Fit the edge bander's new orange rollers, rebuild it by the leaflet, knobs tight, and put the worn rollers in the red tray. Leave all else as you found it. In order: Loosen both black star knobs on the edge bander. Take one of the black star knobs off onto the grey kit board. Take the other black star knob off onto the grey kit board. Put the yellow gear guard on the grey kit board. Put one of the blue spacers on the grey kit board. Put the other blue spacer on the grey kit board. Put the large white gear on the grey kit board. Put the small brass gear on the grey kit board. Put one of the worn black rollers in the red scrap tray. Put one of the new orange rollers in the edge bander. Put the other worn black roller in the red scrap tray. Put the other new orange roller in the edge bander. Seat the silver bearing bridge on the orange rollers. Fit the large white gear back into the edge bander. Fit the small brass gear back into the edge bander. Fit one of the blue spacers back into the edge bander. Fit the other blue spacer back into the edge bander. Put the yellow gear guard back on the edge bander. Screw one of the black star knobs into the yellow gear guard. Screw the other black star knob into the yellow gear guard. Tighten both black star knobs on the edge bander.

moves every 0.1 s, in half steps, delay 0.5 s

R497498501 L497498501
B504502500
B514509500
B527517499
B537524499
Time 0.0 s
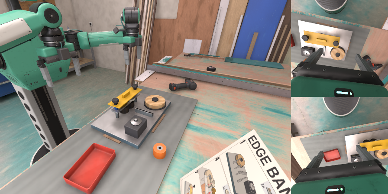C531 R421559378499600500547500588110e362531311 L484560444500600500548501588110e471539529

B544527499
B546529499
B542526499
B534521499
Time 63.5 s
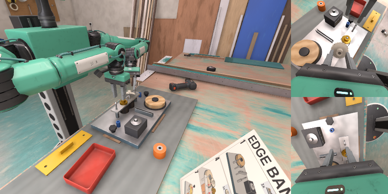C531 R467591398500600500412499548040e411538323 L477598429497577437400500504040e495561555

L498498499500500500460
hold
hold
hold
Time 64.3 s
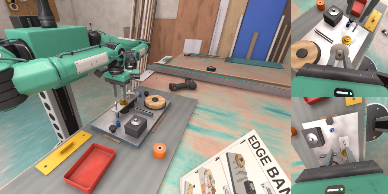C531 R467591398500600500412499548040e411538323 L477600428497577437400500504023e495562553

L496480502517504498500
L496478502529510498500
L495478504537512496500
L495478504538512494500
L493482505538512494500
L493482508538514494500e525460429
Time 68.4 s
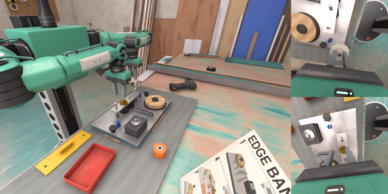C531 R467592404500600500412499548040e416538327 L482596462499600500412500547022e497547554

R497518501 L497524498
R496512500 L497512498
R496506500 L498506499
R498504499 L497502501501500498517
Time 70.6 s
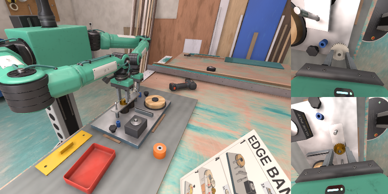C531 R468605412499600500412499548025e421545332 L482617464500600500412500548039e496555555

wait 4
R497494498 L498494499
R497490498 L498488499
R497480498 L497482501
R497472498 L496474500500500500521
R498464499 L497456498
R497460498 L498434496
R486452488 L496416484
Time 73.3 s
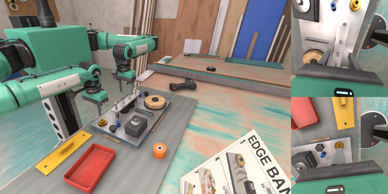C531 R443609384499600501412499548000e388547308 L473597417500600501412500548060e508548503

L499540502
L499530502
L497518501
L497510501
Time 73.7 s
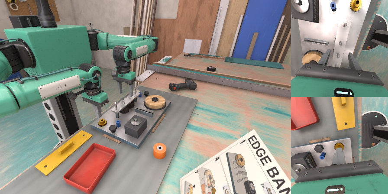C531 R442609384500600501412499548000e388548308 L473600417500600500412500548060e507550503

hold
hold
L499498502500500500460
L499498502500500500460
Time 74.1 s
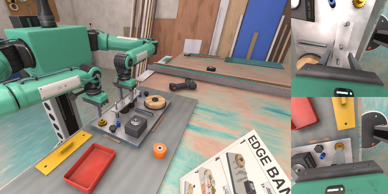C531 R443609384499600501412499548000e388547308 L473608417500600500412500548060e507554503

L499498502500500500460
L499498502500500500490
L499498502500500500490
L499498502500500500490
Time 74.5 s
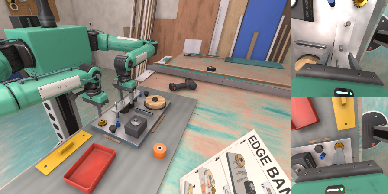C531 R443609384499600501412499548000e388547308 L473609417500600500412500548060e507554503

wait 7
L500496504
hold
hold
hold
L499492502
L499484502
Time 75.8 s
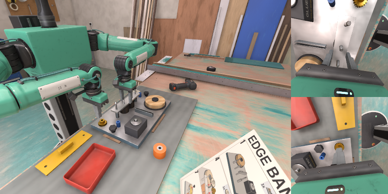C531 R443609384499600501412499548000e388547308 L473609418500600500412500548044e507554504

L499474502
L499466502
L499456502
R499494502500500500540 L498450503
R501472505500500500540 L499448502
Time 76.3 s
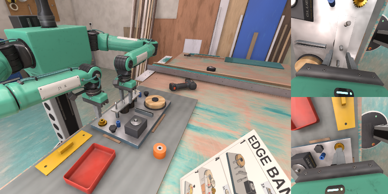C531 R443609384499600501412499548000e388547308 L473608418500600500412500548044e507553503

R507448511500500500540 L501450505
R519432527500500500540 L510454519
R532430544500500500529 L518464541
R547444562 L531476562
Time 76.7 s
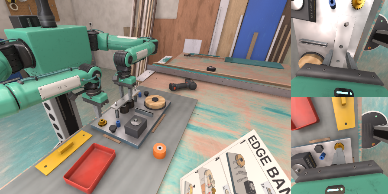C531 R443609384499600501412499548000e388547308 L473601418500600500412500548044e508549503

R556460574e586478555 L543484578
R560478581e588482563 L547490587
R561490582 L547494590
R561500579 L546496589
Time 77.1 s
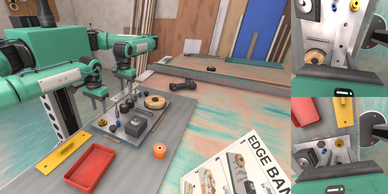C531 R445598387499600501412499548068e395541311 L474591420500600500412500548044e508545507

R560504576 L545494586e475492599
R558518575 L545496586
R554530571 L547496587
R541542554 L547500587
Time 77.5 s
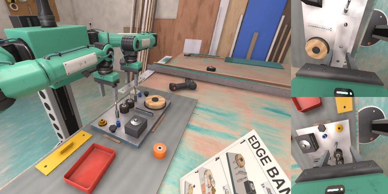C531 R459591405499600500412499548068e413538324 L485589439500600500412500548044e506544528

R523552532e527524534 L544500583
R509560512 L537502572
R500564500 L530504556
R498560496 L519508539
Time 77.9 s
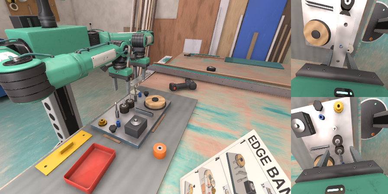C531 R470594419499600500412499548068e427540339 L493589455499600500412500548044e500544549

R497550498 L511508525
R498538499 L505506512
R497530498 L500500504
R498520499
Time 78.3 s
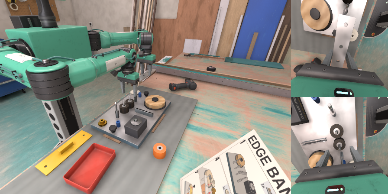C531 R475605425499600501412499548068e430546343 L503590472499600500412500548044e491544564

R498512499
R497506501
hold
R497500498
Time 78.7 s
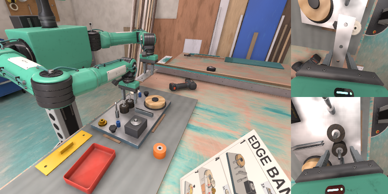C531 R475615425499600501412499548068e430551344 L505592476500600500412500548044e489545567

R497498498498500499460
R497498498500500500460
R497498501500500500460
R498498499500500500490
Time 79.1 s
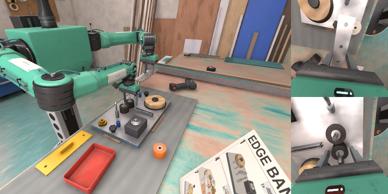C531 R475618425499600501412499548068e430553344 L505591477500600500412500548044e489545567

R498498499500500500490
R498498499500500500490
hold
hold
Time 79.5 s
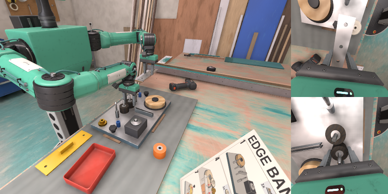C531 R475618425499600501412499548051e430553344 L505591477500600500412500548044e489545567

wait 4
L496496495
hold
hold
hold
R497492501
R499484502
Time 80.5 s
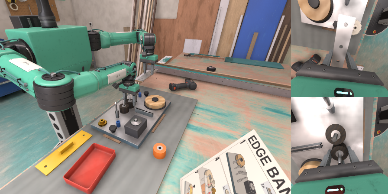C531 R475618425499600500412499548051e430552344 L505591476500600500412500548044e489545567

R499470502
R497460501501500498500
R497446501
R498436499e501462498
R497426501e501456498
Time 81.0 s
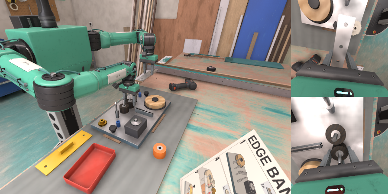C531 R475617425499600500412499548051e430552344 L505591476500600500412500548044e490545567

R497422498e500458500
R493430484e491466488
R488444465
R480458435
